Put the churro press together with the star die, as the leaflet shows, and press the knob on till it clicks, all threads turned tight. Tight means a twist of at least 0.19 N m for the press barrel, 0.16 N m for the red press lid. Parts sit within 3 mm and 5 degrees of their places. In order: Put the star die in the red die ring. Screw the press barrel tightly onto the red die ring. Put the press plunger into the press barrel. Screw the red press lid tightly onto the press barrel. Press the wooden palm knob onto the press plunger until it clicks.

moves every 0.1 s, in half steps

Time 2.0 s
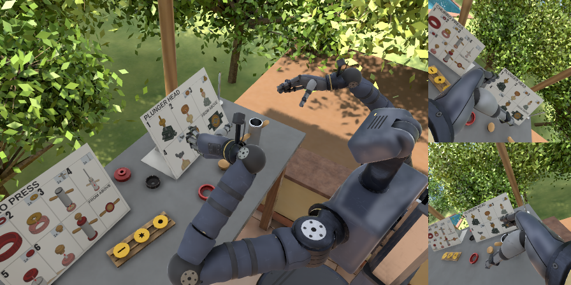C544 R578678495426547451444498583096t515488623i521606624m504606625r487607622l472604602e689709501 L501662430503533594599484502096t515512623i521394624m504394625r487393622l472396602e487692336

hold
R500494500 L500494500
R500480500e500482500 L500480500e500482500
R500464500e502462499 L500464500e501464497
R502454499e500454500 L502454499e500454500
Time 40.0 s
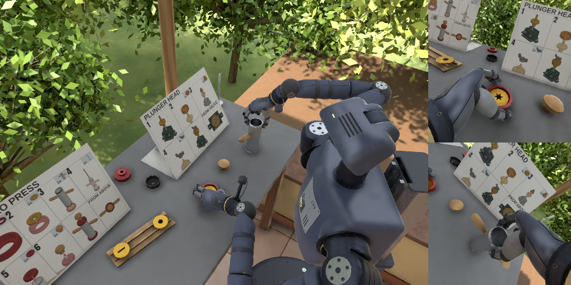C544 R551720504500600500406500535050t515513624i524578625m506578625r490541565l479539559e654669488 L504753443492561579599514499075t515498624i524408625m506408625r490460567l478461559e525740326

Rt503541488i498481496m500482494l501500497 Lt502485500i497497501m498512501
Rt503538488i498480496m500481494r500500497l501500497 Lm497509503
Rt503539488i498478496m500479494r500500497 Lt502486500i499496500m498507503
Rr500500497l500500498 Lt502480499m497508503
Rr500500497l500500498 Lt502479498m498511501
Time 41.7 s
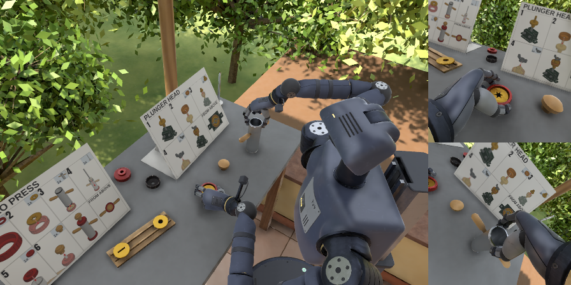C544 R551719504500600500406500534047t515516624i524578625m507577625r490543556l478542551e654669488 L504753443492561579599515499065t519486625i521402625m501409630r490460567l478461559e525740326

R480446484500488500500 L500504500496500502500
R467436470500478500500 L500504500496500502500
R455438459500472500500 L500504500497500504500
R446444452500468500500 L500504500497500504500
R442452445500464500500 L500504500497500504500
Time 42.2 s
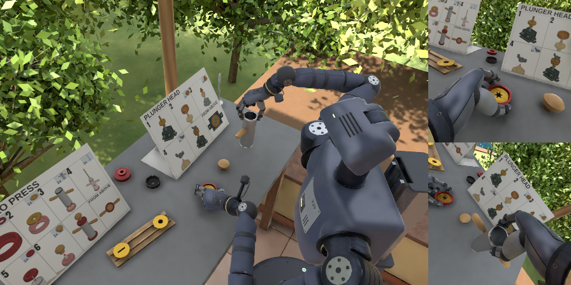C544 R541703495500600501401500514047t515516624i524578626m507577625r490543556l478542551e644667498 L504753443489563577598518499065t519486625i521402625m501410630r490460567l478461559e525740326

R439462440500464500500e421506564 L500504500
R440474433498466501500e413514562 L500504500498500501500
R442484427498466501500 L500504500498500501500
R443494422500466500500
R443502417500466500500
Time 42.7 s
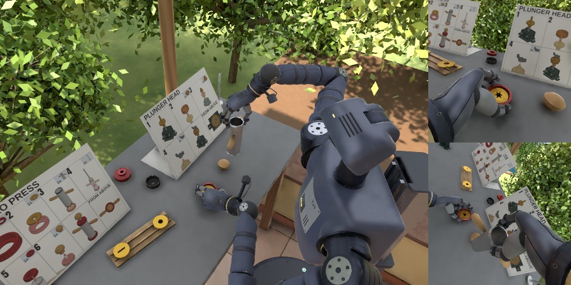C544 R526697476500600501402500481047t515516624i524578626m507577625r490543556l478542551e619670514 L504753443488563576598521498065t519486625i521402625m501409630r490460567l478461559e525740327

R443510417500470500500
R443516417498476501500
R444524419498482501500
R446530422500490500500
R450532429500496500500
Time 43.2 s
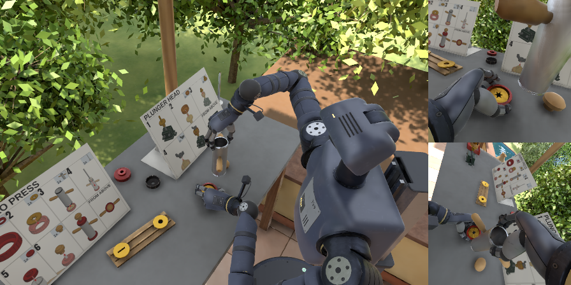C544 R510703454501600500408501461047t515516624i524578626m507577625r490543556l478542551e584679520 L504753443488563576598521498065t519486625i521402625m501410630r490460567l478461559e525740327

R455534438
R470528457e442520491 L500502500
R483520477
R492510490
R497506495
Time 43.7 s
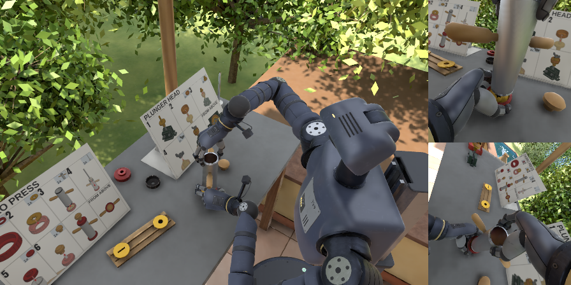C544 R503710443501600500408501460047t515516624i524578626m507577625r490543556l478542551e568685517 L504753443488563576598521498065t519486625i521402625m501409630r490460567l478461559e525740327

hold
hold
hold
hold
hold
hold
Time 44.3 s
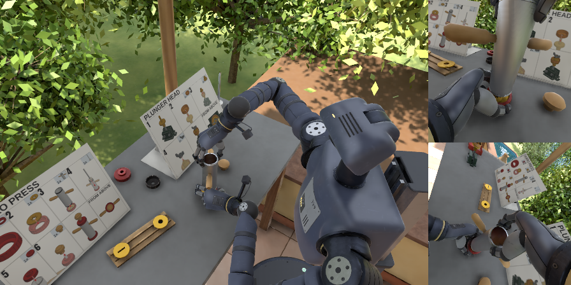C544 R503711443500600500408500460047t515516624i524578626m507577625r490543556l478542551e568685517 L504753443488563576598521498065t519486625i521402625m501409630r490460567l478461559e525740327

Rt505540487m499480493
hold
hold
R500510500t503536490i498481496m499482495
R500520500499500503500t502532491i498483496m499484495
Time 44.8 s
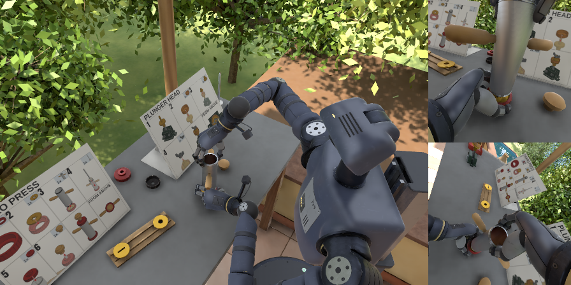C544 R503712443500600500408500460047t517515624i524578626m506577625r490543556l478542551e569686517 L504753443488563576598521498065t519486625i521402625m501409630r490460567l478461559e525740327

R500520500t502530493i498484497m500485496
R500516500t502529493i499485497m500486496
R498512501t502527494m500487497
R500510500t501527494i499486498
R500504500500512500500t501526495m500488497
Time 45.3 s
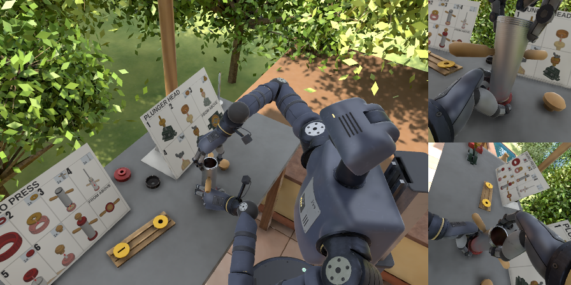C544 R502716443499600500408499461047t516515624i524578625m506577626r490543556l478542551e571686517 L504753443488563576598521498065t519486625i521402625m501409630r490460567l478461559e525740327

R502500499500526500500i499487498
R502500499500544500500t502525495
R502500499500560500500t503525495
R502500499500574500500i498487498
R502500499500580500500
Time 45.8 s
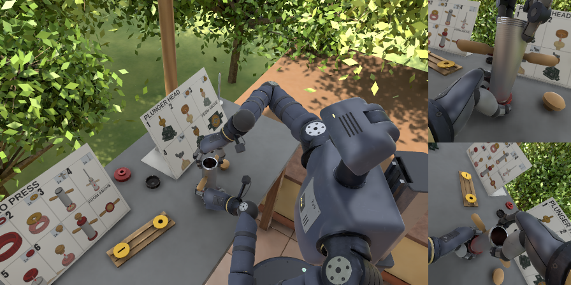C544 R503716444499600500400499506047t515515624i524578625m506577626r490543556l478542551e560689514 L504753443488563576598521498065t519486625i521402625m501409630r490460567l478461559e525740327

R501500497499582498500e405498456
R501500497499582498500e410462453
R501500497502574499500e428418464
R501500497502564499500e449396469
R502500499502564499500e456396462
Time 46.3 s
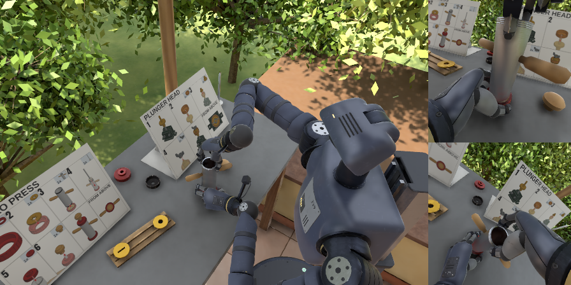C544 R503716443499600500428500569047t515515624i524578625m506577626r490543556l478542551e540676504 L504753443488563576598521498065t519486625i521402625m501409630r490460567l478461559e525740327

R500500500501572497500e458400452
R500500500501582497500e460410444
R501500497501594497500e464416438
R501500497500602500500e474414437
R499500498500606500500e487410434
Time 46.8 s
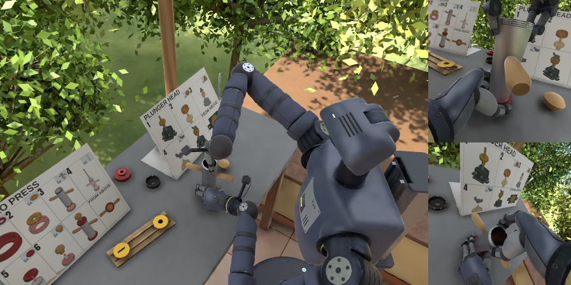C544 R503717443500600500500500600047t515515624i524578625m506577626r490543556l478542551e531651489 L504753443488563576598521498065t519486625i521402625m501410630r490460567l478461559e525740327

R500500500499606498500e495424441
R499500498499606498500e495464466
R497500499500604500500
R498500501500604500500
R500500500498604501500
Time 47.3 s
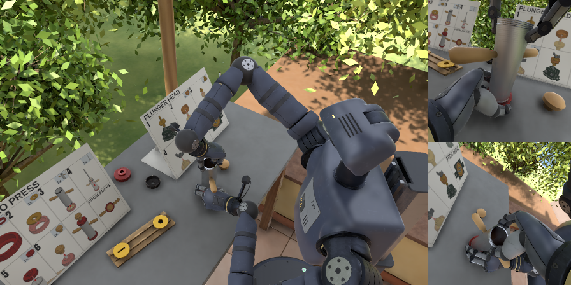C544 R503717443500600501585499553047t516515624i524578625m506577626r490543556l478542551e530643482 L504753443488563576598521498065t519486625i521402625m501410630r490460567l478461559e525740327

R500500500498604501500
R499500503500604500500
R499500503500602500500
R501500502498602501500e548528563
R501500502498604501500e558546573
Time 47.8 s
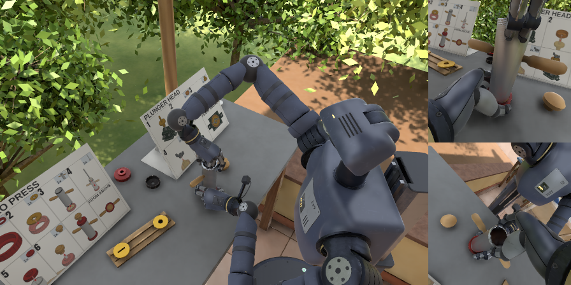C544 R502717443500600500591500458047t516515624i524578625m506577626r490543556l478542551e538649494 L504753443488563576598521498065t519486625i521402625m501410630r490460567l478461559e525740327

R499500503498604501500
R501500502500604500500e579532564
R501500502501604502500
R501500502499604503500e589538554
R503500501499598503500
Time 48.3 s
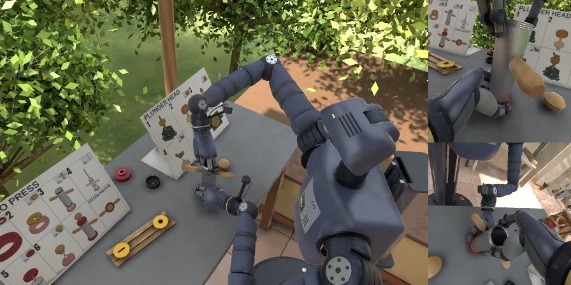C544 R502717443500600500514500401047t515515624i524578625m506577626r490543556l478542551e559658511 L504753443488563576598521498065t519486625i521402625m501409630r490460567l478461559e525740327

R503500501498578501500e567532531
R502500499499554503500
R500500500501528502500
hold
hold
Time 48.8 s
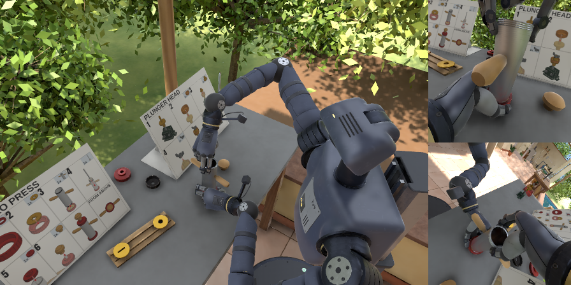C544 R502717443500600499470499405047t515515624i524578625m506577626r490543556l478542551e569663515 L504753443488563576598521498065t519486625i521402625m501410630r490460567l478461559e525740327

R502500499501494502500t502522496i499489498m500489497
R502500499500488500500t501510499i500495500m500495499
R502502499500476500500t499500500i500501500m500501500
R500502500500458500500t500498500i500502500m500502500
R500502500502436499500t500497500i500503500m500503500
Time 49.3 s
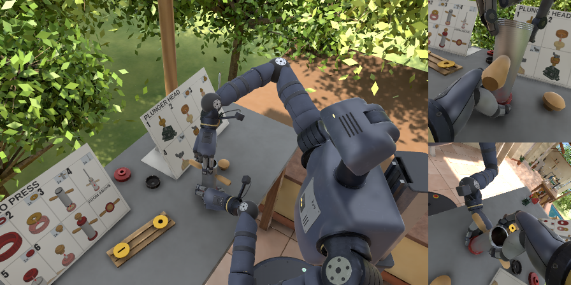C544 R502717443500600500489499401051t515513624i524580626m506579626r490543556l478542551e565662514 L504753443488563576598521498065t519486625i521402625m501410630r490460567l478461559e525740327

R499500498502418499500t500496500i500503500m500503500
R499500498500406500500t500495500i500505500m500506500r500498502l500499501
R499500498500400500500t500497500i500503500r500498506l501498505
R499500498500398500500m500503500r500500505l500499504
R500500500502400499500r500500503l501498504
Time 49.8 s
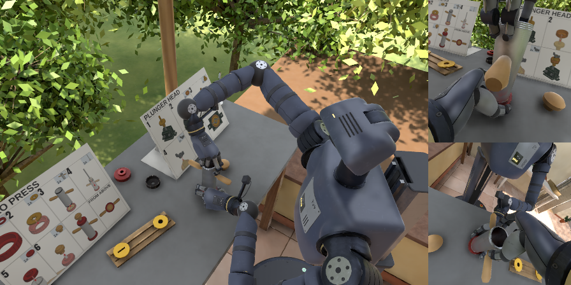C544 R503717443500600499570500429062t515508624i524585626m506585626r490541561l478540555e545660504 L504753443488563576598521498065t519486625i521402625m501410630r490460567l478461559e525740327

R500502500502400499500r500500502l501498503e433486445
R500502500502400499500r500500502l501499504
R500500500503398501500t500501500m501499500r500500502e452484451
R500500500501398502500r500500502e466464450
R500500500501400502500r500500502e478442448
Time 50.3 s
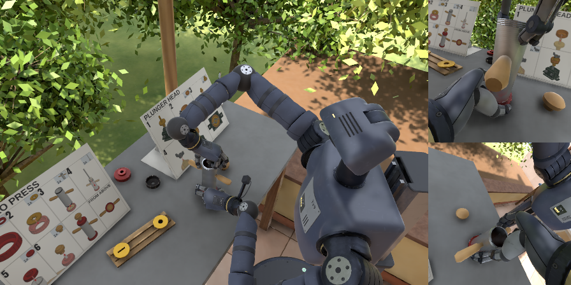C544 R503717443500600499599500517061t515509624i524585626m507585626r490541564l479539559e531655490 L504753443488563576598521498065t519486625i521402625m501410630r490460567l478461559e526740327

R498500501503400501500e487440452
R499498503503400501500r500499501e497444461
R501500502500400500500r500499501e504456475
R500500500500400500500
R500500500500400500500
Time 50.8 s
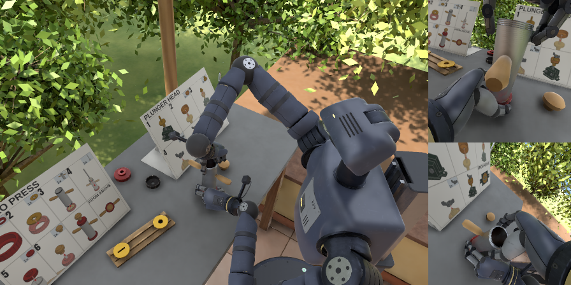C544 R503717443500600500543500590061t515509624i524585626m507585626r490540566l479539559e530643482 L504753443488563576598521498065t519486625i521402625m501410630r490460567l478461559e525740327

R498500501502400499500e522490520
R498500501502400499500
R500500500500400500500
R500500500500400500500e552508558
R500500500500400500500
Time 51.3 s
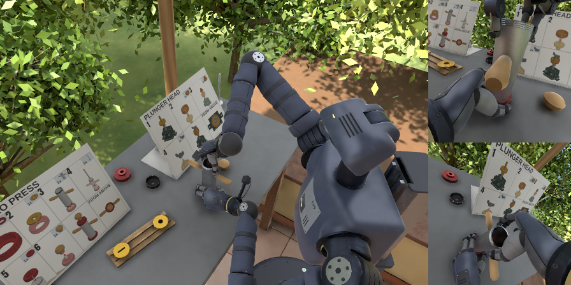C544 R503717443500600500451500587061t515509624i524585626m507585626r490540566l479539559e540643492 L504753443488563576598521498065t519486625i521402625m501410630r490460567l478461559e525740327

R500500500500400500500
R498500501500400500500
R498500501500400500500
R500500500500404500500
R500500500500408500500
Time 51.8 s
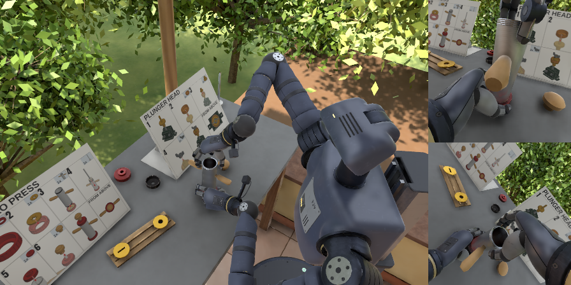C544 R503717443500600501401500510061t515509624i524585626m507585626r490540566l479539559e563657512 L504753443488563576598521498065t519486625i521402625m501410630r490460567l478461559e525740327

R498500501498418501500
R496500502497432499500
R496500502497458499500
R498502501497484499500
hold
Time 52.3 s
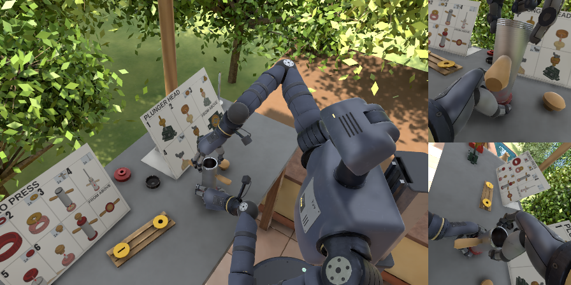C544 R502717443500600500408500460061t515509624i524585626m507585626r490540566l479539559e574665517 L504753443488563576598521498065t519486625i521402625m501410630r490460567l478461559e525740327

R500500500500500500500
Rt500502500i500498500m500497500
R500500500500502500500t500505500i500496500m500495500
R500500500500504500500i500496500m500495500
R500500500500504500500t500504500i500495500m500494500
R500498500500504500500t500504500i500495500m500494500e498490496
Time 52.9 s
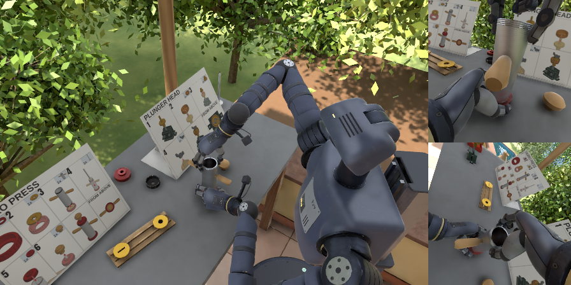C544 R502717443499600500408500462052t515513625i524580626m507580626r490540566l479539559e574665517 L504753443488563576598521498065t519486625i521402625m501410630r490460567l478461559e525740327

R498498501500506500500t500499500i500495500m500499500
R500500500500510500500t500503500i500498500m500497499
R501500502500520500500t501513499i499495499m499493498r500501498l500500498
R501500502500532500500t502522497i499491499m499489497r500500497
R500500500500548500500t502524495i498489498m499488496r500500497l501500497
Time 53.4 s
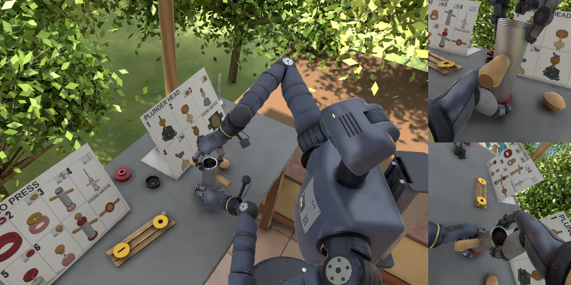C544 R502717443499600500403499477048t515515625i524578626m506578626r490540564l479539558e572663516 L504753443488563576598521498065t519486625i521402625m501410630r490460567l478461559e525740327

R500500500499566498500t502524495i498487498m500486496r500500497
R498500501499584498500r500500497l501501497e424438457
R498500501500598500500r500500497
R500500500500604500500r500500497l500500498
R500500500500604500500r500501497l500500498
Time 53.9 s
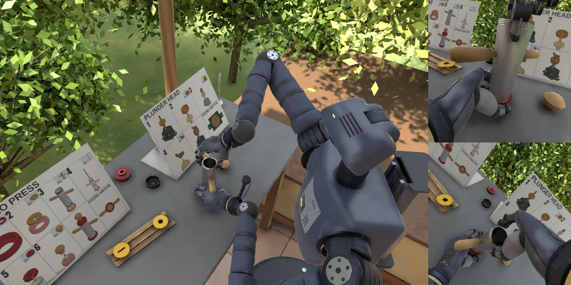C544 R503717443500600499416500554047t515515624i524578626m506578625r490540560l479540554e551649504 L504753443488563576598521498065t519486625i521402625m501410630r490460567l478461559e525740327

R500500500502604499500e413462420
R500500500502604499500
R500500500500602500500m500487497r499501498l500501499e446478436
R501502502500602500500e464472442
R503500501500602500500
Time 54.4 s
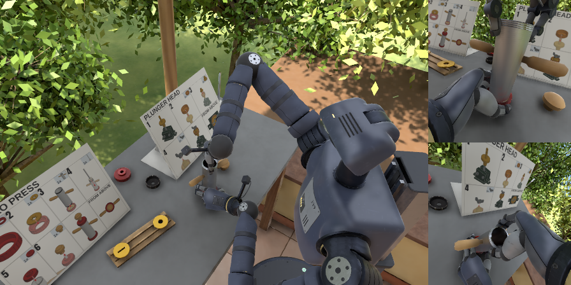C544 R503717444500600500499500600047t515514624i524577626m506577625r490542557l479541552e534641485 L504753443488563576598521498065t519486625i521402625m501410630r490460567l478461559e525740327

R503500501500602500500r500502499l500501499e478500473
R501502502500602500500
R500500500498602501500
R502500499497604499500e500510509
R503502501497604499500e505518522
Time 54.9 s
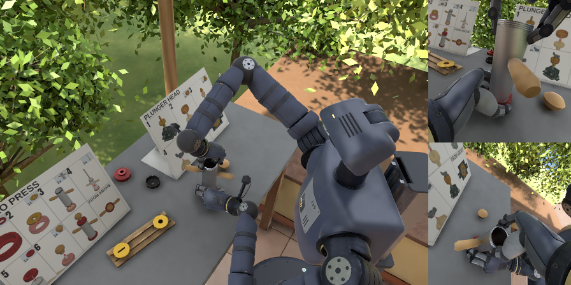C544 R503717443500600500582500557047t515514624i524577626m506577625r490543556l478542551e530643482 L504753443488563576598521498065t519486625i521402625m501410630r490460567l478461559e525740327

R500502500500602500500
R500502500500602500500
R502502499498602501500
R500502500498602501500e545532562
R500502500500602500500e555538566
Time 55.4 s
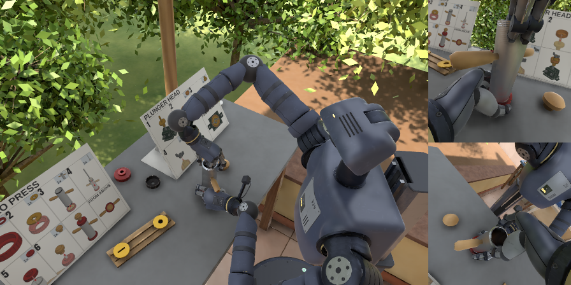C544 R503717443500600500593500463047t515514624i524577626m506577625r490543556l478542551e537649494 L504753443488563576598521498065t519486625i521402625m501410630r490460567l478461559e526740327

R500502500500602500500e563538566
R500500500501602502500
R500502500501602502500e583530559
R500502500499602503500
R499502503499600503500e585540547
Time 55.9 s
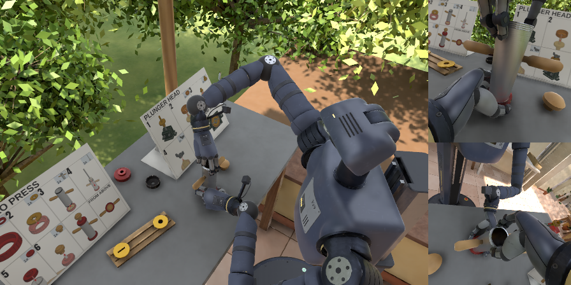C544 R503717443500600500521500402047t515514624i524577626m506577625r490543556l478542551e557657510 L504753443488563576598521498065t519486625i521402625m501410630r490460567l478461559e525740327

R500502500500586500500
R500500500500566500500
R500500500501538502500
hold
R500500500501502502500
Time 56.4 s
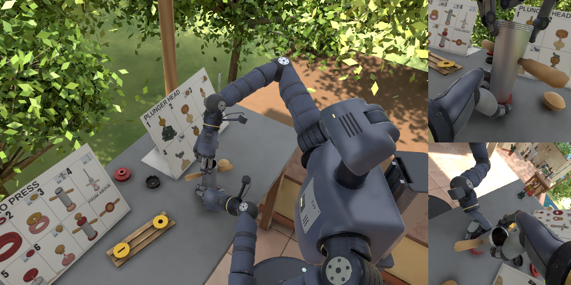C544 R503717443500600500471500404047t514514624i524577626m506577625r490543556l478542551e569662515 L504753443488563576598521498065t519486625i521402625m501410630r490460567l478461559e525740327

hold
Rt503521496i499490498m500489497
R500500500500496500500t501509499i499496499m500495499
R500502500500492500500t500499500i500501500m500501500
R500502500502478499500t500498500i500502500m500502500
